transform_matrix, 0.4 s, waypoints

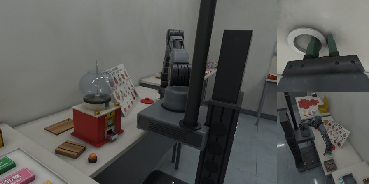R 298 -383 14, 0 1 -100, -68 73 1, 26. Base. Camera -221 855 464, 50 -82 -29, -85 -53 5
matrix: -0.729 -0.685 -0.004 0.298 -0.685 0.729 0.007 -0.383 -0.002 0.008 -1.000 0.014; gripper: 0.026
base: 0.000 0.000 0.000

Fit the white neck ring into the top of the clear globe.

matrix: -0.729 -0.685 -0.003 0.298 -0.685 0.729 0.006 -0.383 -0.002 0.007 -1.000 0.014; gripper: 0.000
